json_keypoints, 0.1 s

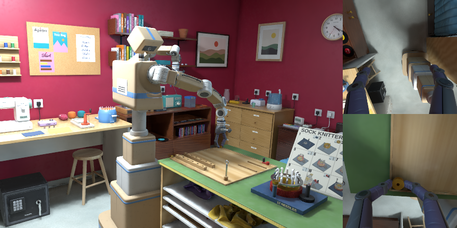R 481 -304 803, 0 0 -100, -99 -15 0, 21, tips 0 -23 145, 0 15 145. L 454 280 1163, 0 0 -100, 0 -100 0, 126, tips 0 75 146, 0 -74 147. Base. Camera -764 -1761 1380, 49 85 -19, 87 -50 2
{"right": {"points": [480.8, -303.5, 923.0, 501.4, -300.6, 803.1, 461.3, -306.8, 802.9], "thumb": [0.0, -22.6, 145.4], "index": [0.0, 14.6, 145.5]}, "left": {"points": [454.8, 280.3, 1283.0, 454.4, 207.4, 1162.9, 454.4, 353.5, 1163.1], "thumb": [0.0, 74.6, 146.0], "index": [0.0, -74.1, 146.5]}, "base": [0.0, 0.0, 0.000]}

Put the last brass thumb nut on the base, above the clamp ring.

{"right": {"points": [480.3, -303.5, 923.2, 493.4, -301.8, 803.2, 468.2, -305.7, 803.2], "thumb": [0.0, -7.2, 139.7], "index": [0.0, -6.2, 136.1]}, "left": {"points": [454.6, 280.3, 1283.1, 454.4, 207.4, 1163.0, 454.4, 353.5, 1163.2]}, "base": [0.2, 0.0, 0.000]}
